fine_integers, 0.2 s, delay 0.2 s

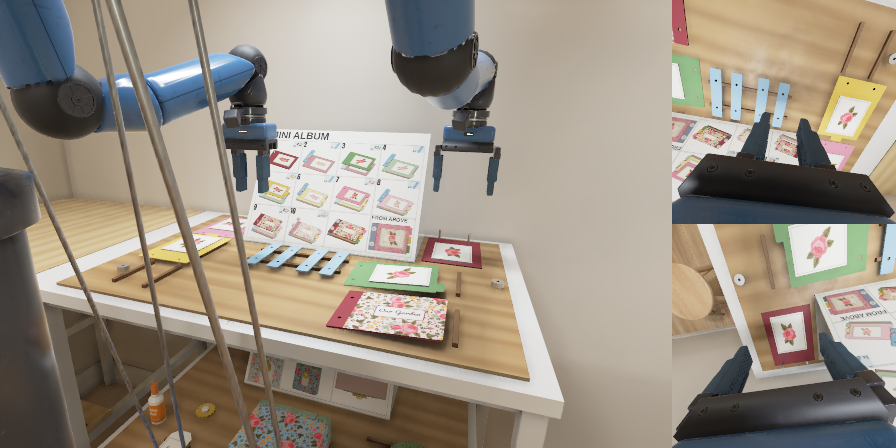R 605 -307 171, 0 0 -100, 1 100 0, 94. L 457 98 172, 0 0 -100, 0 100 0, 38. Base. Camera -215 -291 316, 92 29 -28, 30 -95 1
60509,-30700,17148,-221,-31415,-13,9400,45744,9792,17179,35,-31393,-8,3822,0,0,0

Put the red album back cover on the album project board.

60347,-30694,17261,-221,-31437,-12,9400,45580,9796,17258,35,-31416,3,3822,743,-4,2
